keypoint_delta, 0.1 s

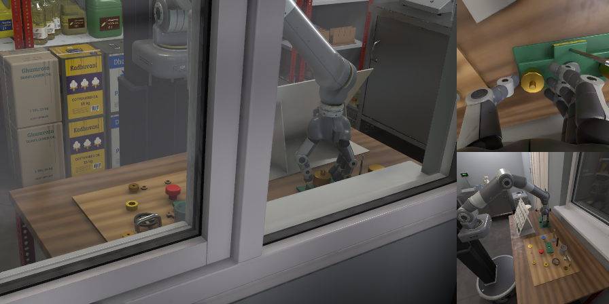R 294 747 1472, 0 100 0, 99 0 16, 54, tips 0 -39 176, 30 37 178, 0 38 178, -30 37 178. Base. Camera 1641, 2 43 90, 100 -6 0

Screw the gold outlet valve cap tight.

R500500500506500468490501531t500500500i500500501m500500500r500500500 B500500500
